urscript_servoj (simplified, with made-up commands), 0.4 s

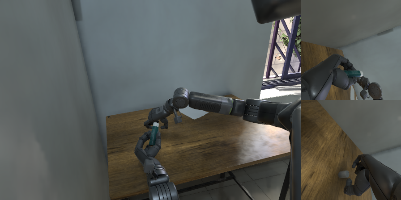R joints 54 56 -39 93 55 -57 -12, 611 -369 43, 23 -26 -94, 85 53 6, 23, tips 17 20 106, 17 73 108, 6 44 74, -10 40 66, -22 39 60. L joints 23 -6 -40 102 6 -19 106, 492 -177 159, 17 -95 28, -98 -13 15, 16, tips 16 -30 124, 23 -62 125, 7 -59 125, -10 -43 56, -22 -42 51. Torso joints 184. Camera 160 277 543, 54 -74 -40, -82 -56 -8
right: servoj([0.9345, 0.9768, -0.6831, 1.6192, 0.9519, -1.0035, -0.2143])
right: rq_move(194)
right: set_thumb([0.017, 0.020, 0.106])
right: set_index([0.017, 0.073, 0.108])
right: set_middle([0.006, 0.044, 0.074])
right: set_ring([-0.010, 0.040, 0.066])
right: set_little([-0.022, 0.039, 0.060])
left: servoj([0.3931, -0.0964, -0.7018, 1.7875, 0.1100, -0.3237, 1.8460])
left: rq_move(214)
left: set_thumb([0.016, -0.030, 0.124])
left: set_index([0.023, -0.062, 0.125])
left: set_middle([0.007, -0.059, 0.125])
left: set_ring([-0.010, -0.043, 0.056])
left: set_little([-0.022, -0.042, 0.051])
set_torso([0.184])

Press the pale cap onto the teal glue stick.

right: servoj([0.9295, 0.9737, -0.6844, 1.6133, 0.9491, -0.9955, -0.2162])
right: set_thumb([0.017, 0.021, 0.106])
right: set_index([0.017, 0.073, 0.107])
right: set_middle([0.006, 0.044, 0.073])
right: set_little([-0.021, 0.039, 0.060])
left: rq_move(253)
left: set_thumb([0.017, -0.053, 0.116])
left: set_index([0.022, -0.050, 0.121])
left: set_middle([0.006, -0.047, 0.119])
left: set_ring([-0.011, -0.043, 0.056])
